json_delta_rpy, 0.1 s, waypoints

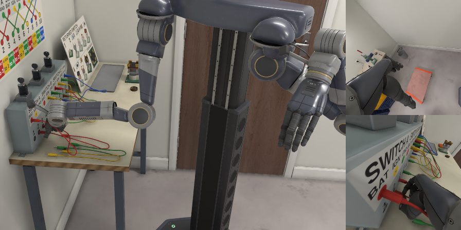R 323 -569 39, 23 -36 -90, -84 -55 0, 0, tips 16 36 106, 19 55 108, 6 45 63, -10 43 56, -22 42 51. L 266 367 406, 0 0 -100, -100 0 0, 96, tips 15 12 123, 21 -106 124, 4 -106 125, -13 -107 122, -28 -104 102. Base. Camera 1074 551 885, -72 -48 -50, -58 81 5

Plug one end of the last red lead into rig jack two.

{"right": {"position": {"x": -1.6, "y": 2.2, "z": 0.9}, "rotation": {"roll": 0.0, "pitch": 0.1, "yaw": -2.7}, "thumb": {"thumb_x": 2.1, "thumb_y": -1.5, "thumb_z": 0.7}, "index": {"index_x": -0.5, "index_y": 4.9, "index_z": -0.7}, "middle": {"middle_x": 0.0, "middle_y": -0.7, "middle_z": 9.0}, "ring": {"ring_x": 0.0, "ring_y": -2.3, "ring_z": 6.9}, "little": {"little_x": 1.1, "little_y": -1.7, "little_z": 5.3}}, "left": {"position": {"x": -0.3, "y": 1.0, "z": -0.2}, "rotation": {"roll": 0.0, "pitch": -0.1, "yaw": 0.0}}, "base": {"forward": -0.5, "left": 0.6, "turn_left": 0.0}}
